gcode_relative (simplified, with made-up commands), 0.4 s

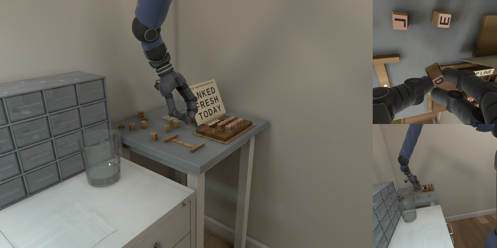R 94 -972 70, -38 16 -91, -85 -46 27, 1, tips 0 -12 175, 15 19 179, -15 5 174. Base. Camera 445 -89 409, -34 -87 -36, -93 37 -1

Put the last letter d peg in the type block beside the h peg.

G91 G1 X-13.7 Y20.0 Z5.7 A-7.2 B-4.5 C-34.0 S0.0
M100 (thumb) 0.0 -4.9 2.7
M100 (index) 0.0 3.8 2.1
M100 (middle) 0.0 3.7 1.8
